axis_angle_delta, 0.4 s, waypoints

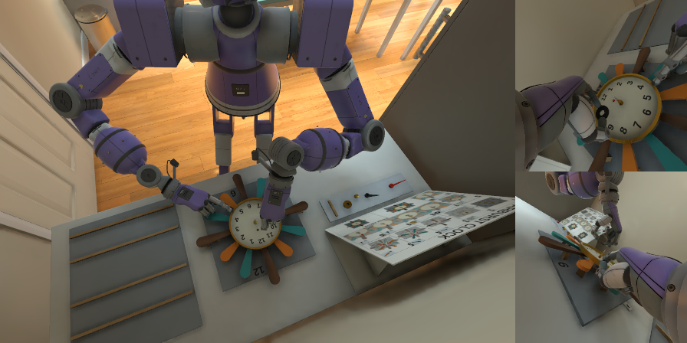R 356 -85 18, 22 48 -85, 36 77 52, 0, tips 33 78 95, 29 110 121, 5 40 64, -10 37 58. L 393 91 78, 2 8 -100, -96 28 1, 13, tips 17 -26 107, 18 -66 108, 7 -44 63, -10 -43 56. Base. Camera 625 34 785, -48 3 -88, 0 100 3

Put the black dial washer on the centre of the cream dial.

right position: 0.1 0.3 -0.5; rotation: -0.94 0.31 -0.14 1.7; thumb: 0.0 0.0 0.0; index: 0.1 0.2 0.0; middle: 0.0 0.0 0.0; ring: 0.0 0.0 0.0
left position: 1.0 -4.0 -0.5; rotation: -0.54 0.16 -0.82 8.0; gripper: 0.0; thumb: 0.0 -0.3 -0.2; index: 0.1 0.6 -0.3; middle: 0.0 0.0 0.0; ring: 0.0 0.0 0.0
